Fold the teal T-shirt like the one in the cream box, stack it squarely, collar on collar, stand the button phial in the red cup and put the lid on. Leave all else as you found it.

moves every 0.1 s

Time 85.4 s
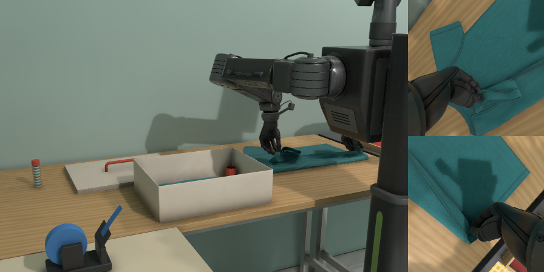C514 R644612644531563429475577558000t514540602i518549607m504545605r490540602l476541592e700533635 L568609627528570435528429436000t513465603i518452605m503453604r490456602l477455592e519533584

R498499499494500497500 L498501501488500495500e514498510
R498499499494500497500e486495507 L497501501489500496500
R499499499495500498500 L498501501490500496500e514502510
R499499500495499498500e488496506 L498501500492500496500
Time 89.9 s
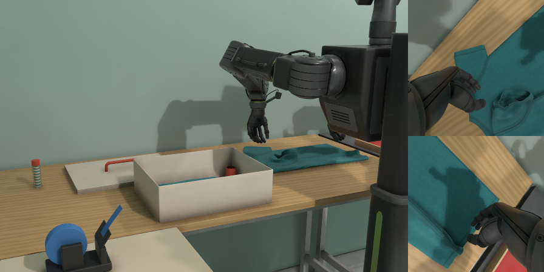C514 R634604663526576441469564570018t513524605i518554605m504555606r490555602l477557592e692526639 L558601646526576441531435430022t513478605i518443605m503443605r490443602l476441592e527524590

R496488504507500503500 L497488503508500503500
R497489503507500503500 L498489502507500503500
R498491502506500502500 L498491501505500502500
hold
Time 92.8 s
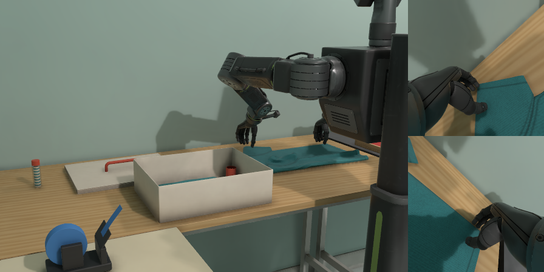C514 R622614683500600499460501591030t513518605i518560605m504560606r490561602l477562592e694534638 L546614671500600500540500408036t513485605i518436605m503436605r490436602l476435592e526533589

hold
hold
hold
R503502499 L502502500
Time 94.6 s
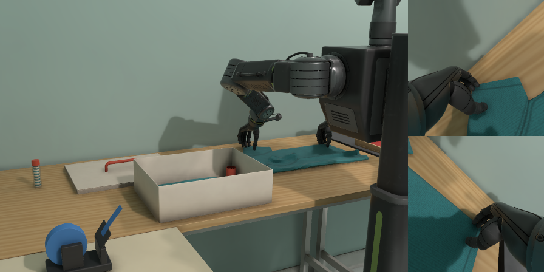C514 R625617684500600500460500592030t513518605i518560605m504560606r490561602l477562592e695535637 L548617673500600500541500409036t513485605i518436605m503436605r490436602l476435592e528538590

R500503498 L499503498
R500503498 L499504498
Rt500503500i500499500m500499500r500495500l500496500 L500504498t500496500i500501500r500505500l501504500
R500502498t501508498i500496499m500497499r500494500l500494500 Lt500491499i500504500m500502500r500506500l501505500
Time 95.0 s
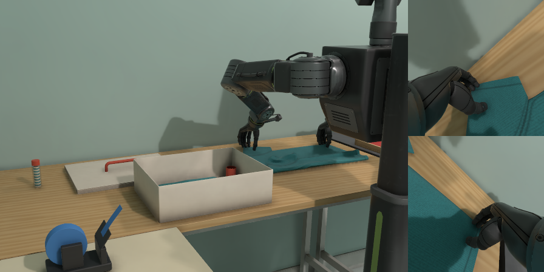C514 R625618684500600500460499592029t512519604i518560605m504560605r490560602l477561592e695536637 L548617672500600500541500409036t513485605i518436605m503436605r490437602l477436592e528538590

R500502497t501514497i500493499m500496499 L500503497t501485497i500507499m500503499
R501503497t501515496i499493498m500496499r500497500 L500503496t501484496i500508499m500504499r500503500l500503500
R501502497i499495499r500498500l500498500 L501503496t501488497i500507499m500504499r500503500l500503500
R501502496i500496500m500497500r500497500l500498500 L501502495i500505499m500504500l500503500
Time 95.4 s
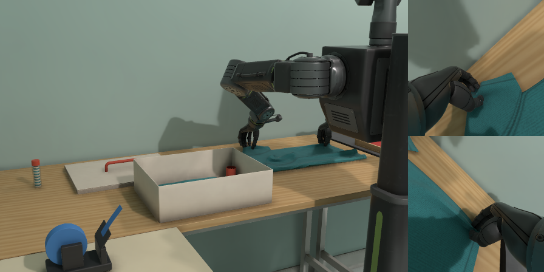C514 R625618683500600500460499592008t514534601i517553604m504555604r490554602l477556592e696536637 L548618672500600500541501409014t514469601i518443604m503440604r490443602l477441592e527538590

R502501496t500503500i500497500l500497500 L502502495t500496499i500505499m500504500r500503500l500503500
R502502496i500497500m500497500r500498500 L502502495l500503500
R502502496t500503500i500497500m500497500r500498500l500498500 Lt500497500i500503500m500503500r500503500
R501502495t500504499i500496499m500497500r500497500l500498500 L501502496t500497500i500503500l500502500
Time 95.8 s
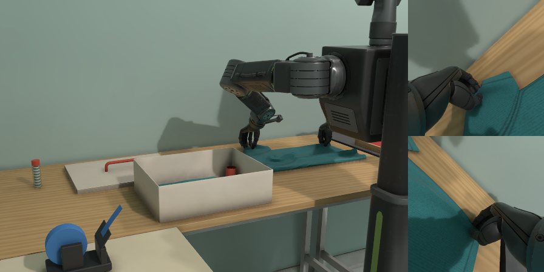C514 R626618682500600501460499592004t514536601i517551604m504553604r490552602l477553592e696536637 L549618671500600501541501409006t514465601i518448603m503445604r490446602l477444592e527538590

R501502495t500504499i500496499m500497500l500497500 L501503495m500502500r500502500l500502500
R501502495t500505499i500495499m500497500r500498500 L501503495t500497499i500503500m500502500r500502500l500503500
R502502496r500498500l500498500 L501502495t500497499m500502500r500502500
R502503496t500505498m500497499l500498500 L501503495i500503500m500502500r500502500l500502500
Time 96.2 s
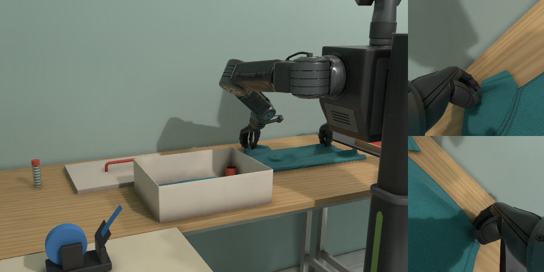C514 R626618681500600501460499592002t514537602i517550604m504551604r490549602l477550592e697536636 L549618670499600501541501409002t514463601i518450604m503447604r490449602l477447592e526538590

R502503496t500506497i500494498m500496499r500498500l500498500 L501503495t500497499m500502500r500502500
L501503495l500501500
Rt500506498 L501503496t501496499i499503499m500502500r500502500l500501500
L501503496l500502500
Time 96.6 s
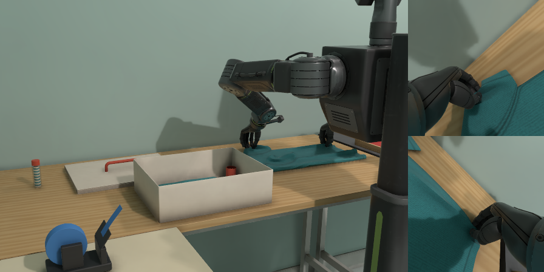C514 R626618681500600501460499592002t514536602i518550604m504550604r490547602l477548592e698536636 L550618669500600501541501409001t513463601i518450604m503449604r490451602l477449592e526538589

L501503496i500504499
hold
R500502498r500499500 Lm500501500
hold
R500503498 Lt500496499r500501500
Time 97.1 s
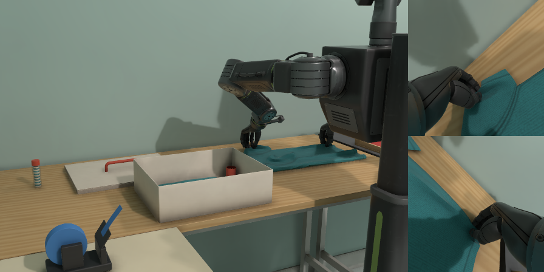C514 R626618681500600501460499592001t514536602i518550604m504550604r490546602l477548592e698536636 L550618669499600501541501409000t513462601i518450604m503450604r490452602l477450592e526538589

hold
Lm500502500l500501500
Lt501495498i499505499
Lr500501500
hold
R500502498 L500502498i500506499m500502500l500501500
R501500498500500500500 L500500497
R501498497501500501500 L500496496500500500500t501494498
R501496497502500501500 L501493495501501500500i500506498m500502499r500501500l500501500
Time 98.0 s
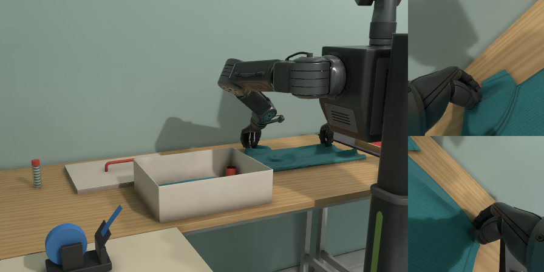C514 R626618681499600501460499592001t514536602i518550604m504550605r490546602l477548592e698536636 L550618668500600500541501409000t513463602i518451605m503451604r490453602l477452592e525538589

R501493496502500501500 L502489495502501500500t501493497
R501492496503500501500 L502486494502501501500r500502500
R501492495503500501500l500499500 L502485494502500501500r500501500
R501493495504500502500 L502485493503500501500
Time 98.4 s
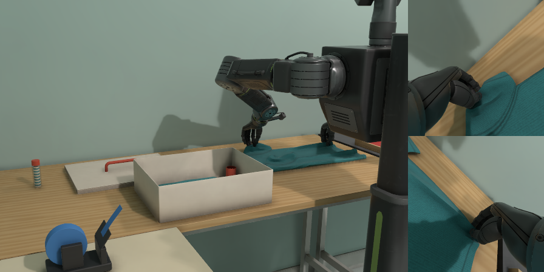C514 R627616680498600504460495592001t514536602i518550604m504550605r490546602l477548592e700536635 L551614667499600503540503408000t513463602i518451605m503452604r490455602l477453592e523535588

R502493495504500502500 L502485492503500501500
R502494495504499502500 L503484490503500501500
R502494494504499502500 L504484488503500501500
R502495494504500502500 L505483487504500502500e494489496
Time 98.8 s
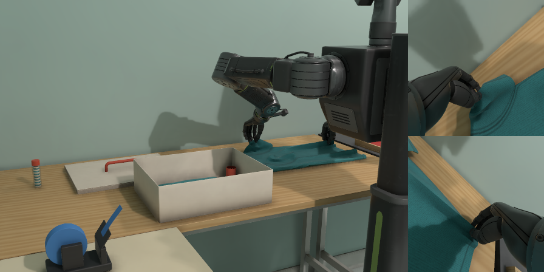C514 R628614679496600509460490591001t514536602i518550604m504550605r490546602l477547592e703537633 L552608664497600507540507409000t513463602i518451605m503452604r490455602l477453592e520532586

R502495494505500502500 L505483486504500502500e494487495
R501495494505500502500 L506484484504500502500
R502496494505500502500 L506485483504500502500
R502496494505500502500 L507486483504500501500
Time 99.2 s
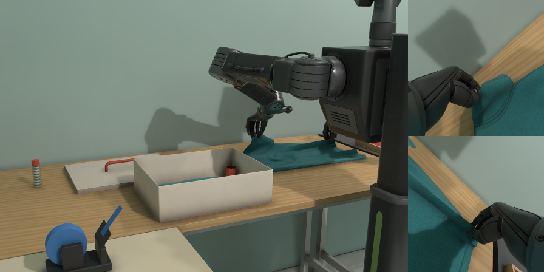C514 R628612677493599514460484590001t514536602i518550604m504550605r490546602l477547592e706538631 L554603660495599512540513409000t513463602i518451605m503452604r490455602l477453592e518528584

R502497493505500502500 L507488483505500501500
R502497493505500502500 L507490482505500502500
R502497493505500502500 L507492482505500502500
R502497494504500502500 L507492482505500502500
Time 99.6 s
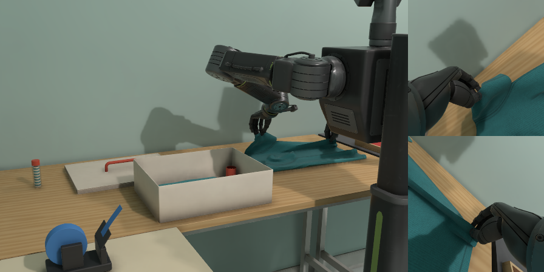C514 R629611675491598520461478589001t514537602i518550604m504550605r490546602l477547592e708539629 L556599654493598518539519410000t513463602i518451605m503452604r490455602l477453592e516527582

R502497494504500502500 L507493482505500502500e498497498
R502498494504500502500 L507494482505500503500
R502498494504500502500 L506495482505500503500
R502499494504500501500 L506495483505500502500
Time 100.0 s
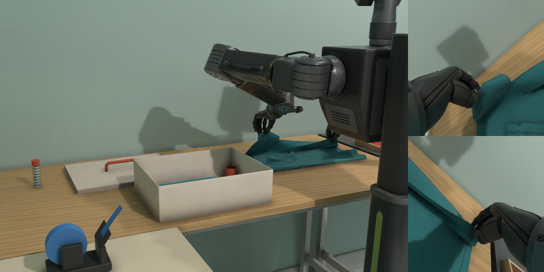C514 R630611674489596525461473588001t514537602i518550604m504550605r490546602l477547592e710540628 L559597649490597524539526411000t513463602i518451605m503452604r490455602l477453592e515526581

R501498494504500501500 L506496483504500501500
R501499494504500501500 L506497484504500501500
R502499495503500501500 L506498485504500502500
R502499496503500501500 L505499487e502500502
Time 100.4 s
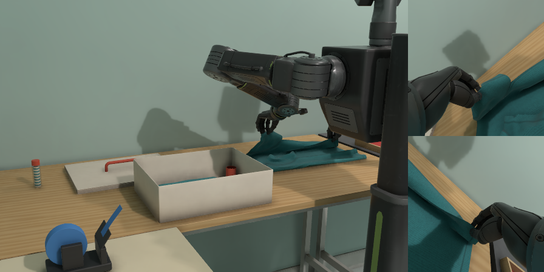C514 R630610672487595529462469587001t514537602i518550604m504550605r490546602l477547592e711541627 L561596644488595529538531413000t513462602i518451605m503452604r490455602l477453592e514527580

R501499496502500501500 L505499488503500501500e502499502
hold
hold
hold
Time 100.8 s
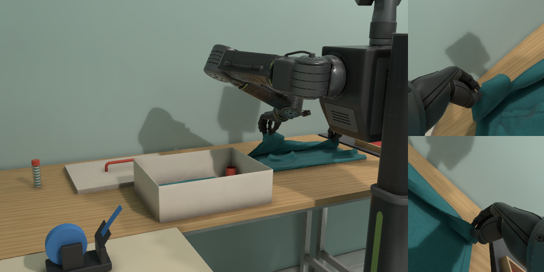C514 R631610672487594530462467586001t514537602i518550604m504550605r490546602l477547592e712541626 L562595641487594531538534414000t513462602i518451605m503452604r490455602l477453592e515527581

hold
hold
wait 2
R499500500 L499500500 B499500500
R498500502 L498500502 B497500500
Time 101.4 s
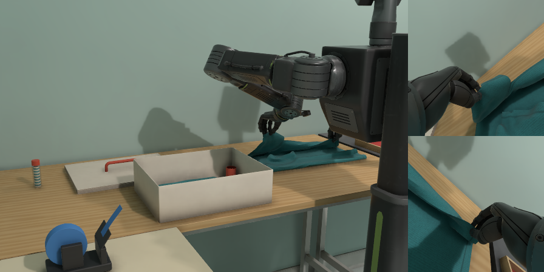C514 R630610672487594530462467586001t514537602i518550604m504550605r490546602l477547592e712541626 L562596641487594531538533414000t513462602i518451605m503452604r490455602l477453592e515527580

R498499503 L497499503 B495500500
R497498504 L497499504 B494499500
R496498506 L496499505 B493499500
R496499508 L495499507 B492499500
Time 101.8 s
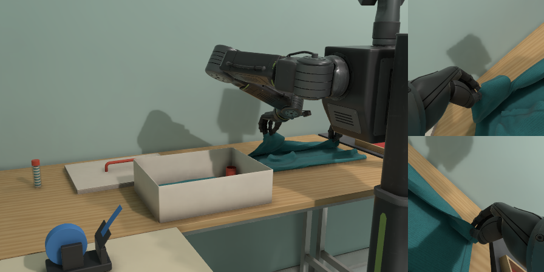C514 R631610671487594530462467586001t514537602i518550604m504550605r490546602l477547592e712541625 L562596640487594531538533414000t513462602i518451605m503452604r490455602l477453592e516527578

R495500509 L494499509 B491500500
R494499510 L494499510 B490499500
R493499511501500500500e489499508 L493499511 B489499500
R493499512e489499508 L493499512 B488499500
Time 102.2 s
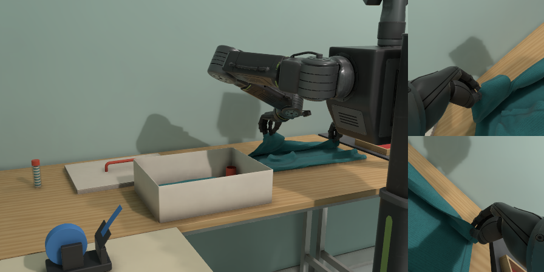C514 R631610671487594530462467586001t514537602i518550604m504550605r490546602l477547592e712542623 L562596640487594531538533414000t513462602i518451605m503452604r490455602l477453592e517527574

R493499513e487498509 L493499513 B487499500
R491499514e488500508 L492499514 B486499500
R492499515e488500508 L491499514 B485499500
R491499515 L491499515e502498502 B485499501
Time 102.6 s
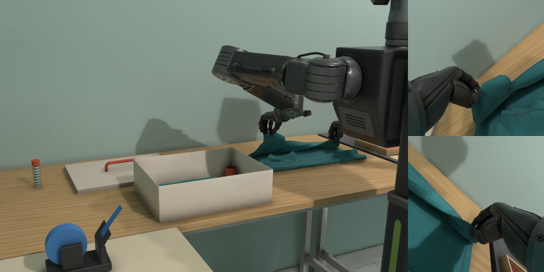C514 R631610671486594531462467586001t514537602i518550604m504550605r490546602l477547592e711541620 L562596640487594531538533414000t513462602i518451605m503452604r490455602l477453592e521527569

R491498516 L491499516e502498502 B485499501
R490498517 L490500517e505498504 B484499500
R490499517 L490500517e505500504 B483498500
R490498517 L490498517e502501502 B483498500
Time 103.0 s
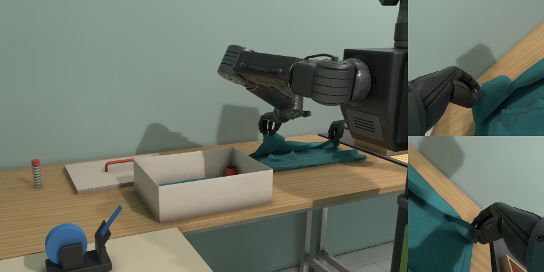C514 R631610671486594531462467586001t514537602i518550604m504550605r490546602l477547592e710541617 L562596640487594531538533414000t513462602i518451605m503452604r490455602l477453592e525526564

R491498517 L491498517e503502503 B483499500
R490499517 L490499517 B483499500
R490500517 L489500517 B484499500
R490499517 L490499517 B484499500
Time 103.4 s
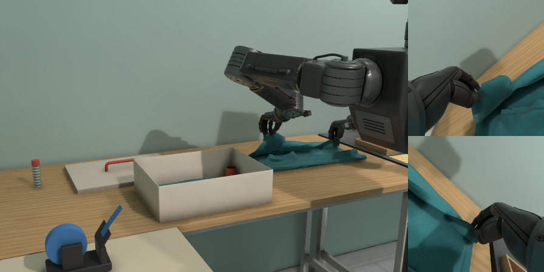C514 R631610671486594531462467586001t514537602i518550604m504550605r490546602l477547592e708541612 L562596640487594531538533414000t513462602i518451605m503452604r490455602l477453592e529526558

R490499517 L490499517 B484499500
R490498516 L490499516 B484498500
R491498516 L491499516 B485498500
R492499516 L492499515e507501506 B485499501
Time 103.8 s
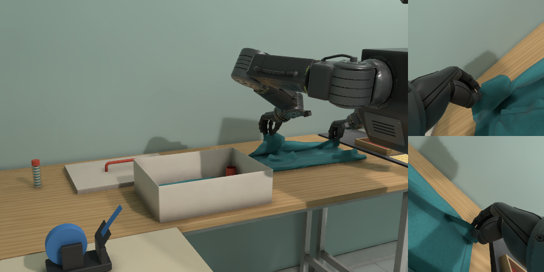C514 R631610671486594531462467586001t514537602i518550604m504550605r490546602l477547592e707541608 L563596640487594531538533414000t513462602i518451605m503452604r490455602l477453592e534528553

R492499515 L492499515 B486499500
R492499513 L491499514 B487499500
R492499512 L492499513 B488499500
R493499512 L493499512 B488499500
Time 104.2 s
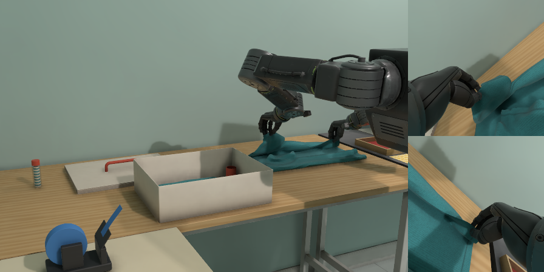C514 R631610671486594531462467586000t514537602i518550604m504550605r490546602l477547592e705542605 L562596640487594531538533414000t513462602i518451605m503452604r490455602l477453592e539528549

R493499511 L494499510 B489499500
R495498509 L494499509 B491500500
R495499508 L494499508 B492500500
R495499507e489498503 L495500507 B493499500
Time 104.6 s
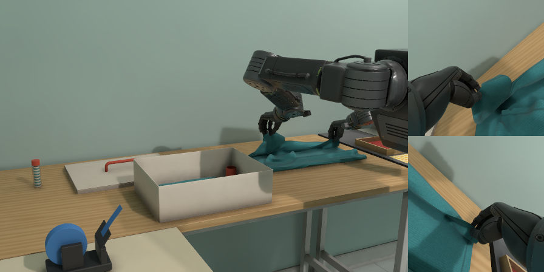C514 R631610671486594531462467586000t514537602i518550604m504550605r490546602l477547592e703542602 L562596640487594531538533414000t513462602i518451605m503452604r490455602l477453592e542529547

R496499506 L497499505 B494499500
R498499504 L498499504 B496500500
R498498503 L498499503 B497500500
hold
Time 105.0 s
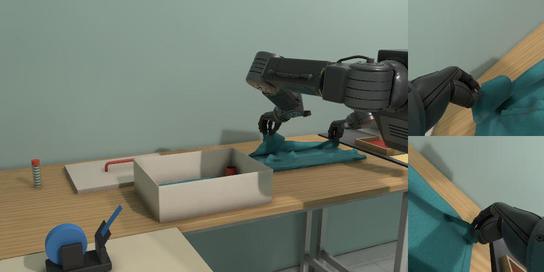C514 R631610671486594531462466586000t514537602i518550604m504550605r490546602l477547592e702542601 L562596640487594531538533414000t513462602i518451605m503452604r490455602l477453592e543530546

R499499500
hold
hold
hold
R500498498502500501500 L501499496502500501500
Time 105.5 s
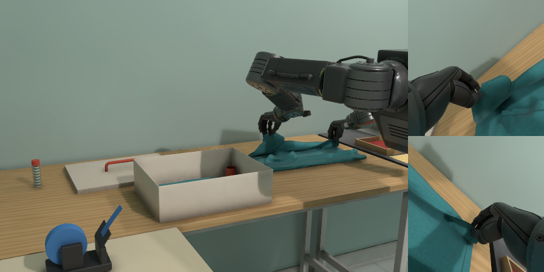C514 R630610671486594531462466586000t514537602i518550604m504550605r490546602l477547592e702542601 L562596640487594531538534414000t513462602i518451605m503452604r490455602l477453592e544530546

R500498498503500501500 L502500494503500501500
R501498497504500502500 L503501492504500502500
R501499497505500502500 L504501491505500502500
R501500497506500503500 L504501490506500503500
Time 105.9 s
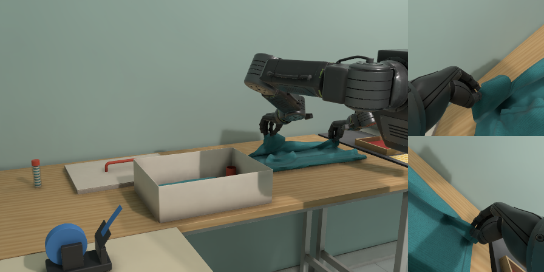C514 R631610671484592535463461584000t514537602i518550604m504550605r490546602l477547592e703543600 L563596638485592536537539416000t513462602i518451605m503452604r490455602l477453592e542531545

R501499497507500503500 L505502488507500503500
R501500496508500503500 L505503487507500503500t501493498
R501499496508500503500 L505504487508500504500
R501499497509500504500 L506505487508500504500
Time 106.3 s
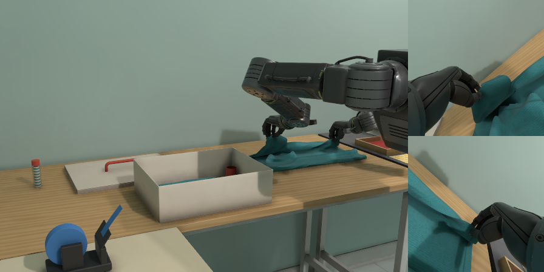C514 R631610670481588543464453581000t514537602i518550604m504550605r490546602l477547592e706548599 L565597635481588543535548419000t513462602i518451605m503452604r490455602l477453592e541533543

R502500496509500504500 L506506486509500504500i499507498m500502500l500501500e499511498
R502500496509500504500 L506506486509500504500t501493497r500501500e500510499
R501500496509500504500m500497499 L505506486509500504500
R501501496509500504500 L505508486508500503500i500508497m501503499
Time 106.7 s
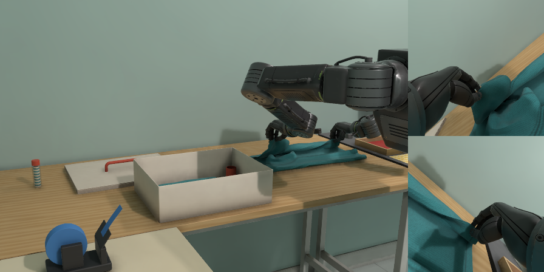C514 R631610670477582552467443575000t514537602i518550604m503550605r490546602l477547592e708552597 L567599630477582552533557425000t513462602i517451605m503452605r490456602l476454592e540537542

R501501497508500504500i499494499 L505509487508500503500
R501501496508500504500t501506498 L505510488508500503500
R501501496508500503500m500497499 L505511488508500503500t501492497l500501500
R501502496507500503500t501507497i500494498m500496499r500499500l500499500 L504511489507500503500e501522496
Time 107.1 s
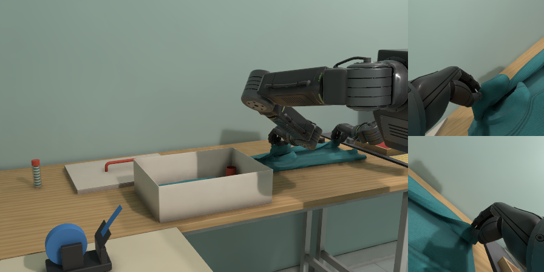C514 R632610669474576559469435570000t513537602i517549605m503549605r490546602l477547592e709557595 L568603627474576559531565430000t513462602i518451605m504452605r490456602l476454592e540542542

R501502496506500503500t501508497i500493498 L504510490507500503500e500524494
R501501497506500503500 L503509491506500502500e500522494
R500501497505500502500r500499500 L503508493505500502500e501519495
Rt501509497l500499500 L502505495
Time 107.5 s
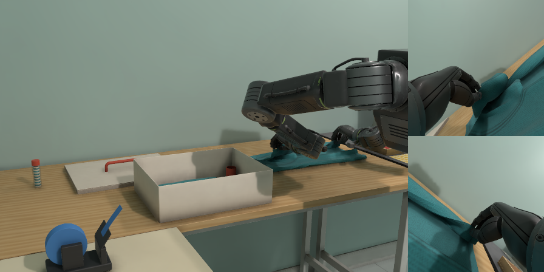C514 R632611669472571564471430565000t514537602i517549605m503548605r490545602l477546592e709559594 L569605625472571564529570435000t513462602i518451605m504452605r490456602l476455592e540549540

Rm500496499
Ri500492497r500499500 L500500498501500500500
Rl500499500
Rm501496498r500499500
Rt500509496
R501499498 L500500498
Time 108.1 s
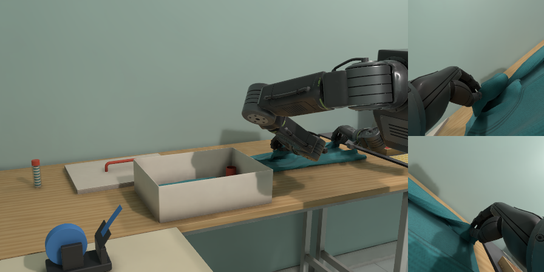C514 R632611669472571565471429565000t514537603i518549605m503547605r490543602l476545592e709560593 L569606624472571565529571435000t513462602i518451605m504452605r490456602l476455592e540550539

R501500496501500500500 L501500496
R502501494502500501500 L502501494501500501500e499508496
R503501493502500501500 L502502493502500501500e498512494
R503501492502500501500 L502503492e498514493
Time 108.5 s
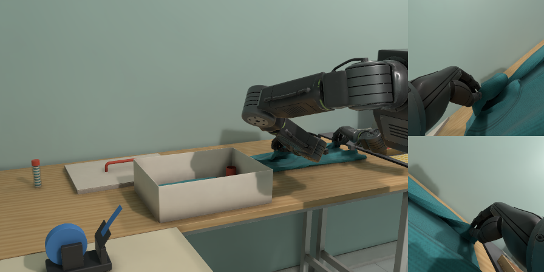C514 R632612667471570566472428564000t514537603i518549605m504547605r490543602l476545592e710561593 L570606623471570565528572436000t513462602i518451605m504452605r490456602l476455592e540552538

R503500492502500501500 L502503492502500501500e498512493
R502501493 L502502493502500501500e499511494
L502501495
R501500498501500500500
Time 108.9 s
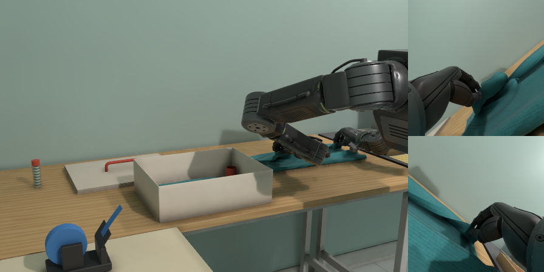C514 R633612665470568567473427563000t514537603i518549605m504547605r490543602l476545592e711561592 L571607621470568567527573437000t513462602i518451605m504452605r490456602l476455592e539556536

hold
hold
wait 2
Rt500505498i499494498m500498499r499502500l500502500 Lt500496498i499505498m500501499r500498500l500498500
Rt499496500i499500499m500503499r499507500l499507500 Lt500506501i499499500m499496500r500493500l500493500
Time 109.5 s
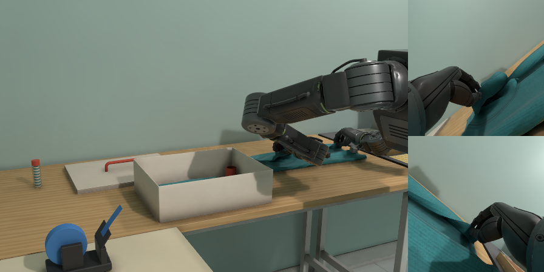C514 R633612665470568567473427562000t514536603i518549605m503547605r489544602l476546592e711561592 L571607621470568567527573437000t513462602i518451605m504452605r490455602l476454592e539556536

Rt499488502i500506500m500508500r500511500l500511500 Lt499515502i499494500m499492500r500489500l499489500
Rt499487502i500507500m500508501r501508500 Lt500516502i500493500m500492501r500492500l500491500
Rt499490502r500506500l500506500 Lr500494500l500493500
Rt500495500l501503500 Lt500504500l501496500
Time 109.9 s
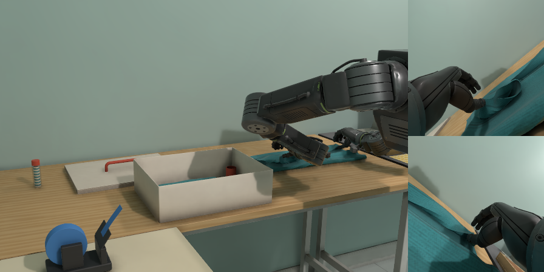C514 R633612665470568567473427562020t513524605i518556605m503555605r490555602l476556592e711561592 L571607621470568567527573438021t513478604i518444605m504444605r490444602l476442592e539556536

Rr500502500 Lt500501500r500498500
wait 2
R500499498
R502497494499500500500t500501500 L502498494e498504496
R504494489498500499500 L504496488499500499500e495508491
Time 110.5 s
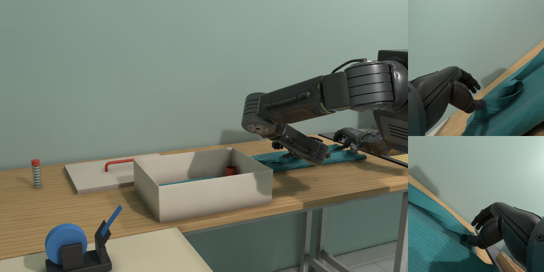C514 R634612665470568567473427563021t513523604i518556605m503556605r490556602l477557592e711561592 L571607621470568567527573437022t513478604i518444605m504444605r490443602l477441592e539556536

R506491485498500499500 L507494482498500499500e492513484
R506489482497500498500 L508493480497500498500e491519479
R507487482495500498500 L508491480496500498500e492520478
R507486483493500497500 L507490481495500498500e493519479
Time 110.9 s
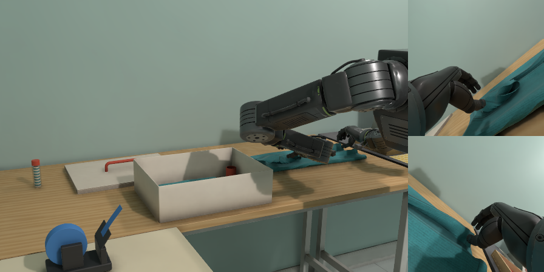C514 R636609660472571564471430565020t513523604i518556605m503556605r490556602l477557592e717558591 L574605614472571564529570435022t513478604i518444605m504444605r490443602l477441592e536562529

R507484485492500497500 L506488483493500497500e493513482
R507484485490500496500 L505488485491500496500e494511484
R507483485489499495500 L505486486489500495500e497514483
R507483485488499495500 L505486487488500495500e502523480
